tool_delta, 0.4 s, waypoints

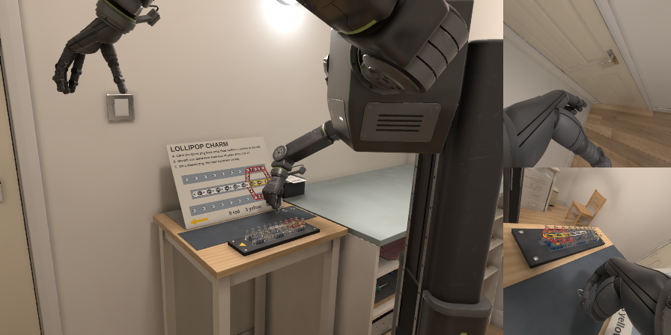R 95 431 1175, 6 100 -4, -55 0 -84, 0, tips 14 35 91, 16 43 93, 6 38 53, -9 36 47, -18 35 42. L -281 5 636, 0 100 0, 100 0 -8, 81, tips 13 10 103, 18 -89 104, 3 -89 105, -11 -90 102, -24 -88 86. Base. Camera 466, 0 23 97, 100 -1 0

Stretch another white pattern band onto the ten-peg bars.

R510529472500498511501t501508496i501492495m500500500r500500500l500500500 L500500500 B500500500
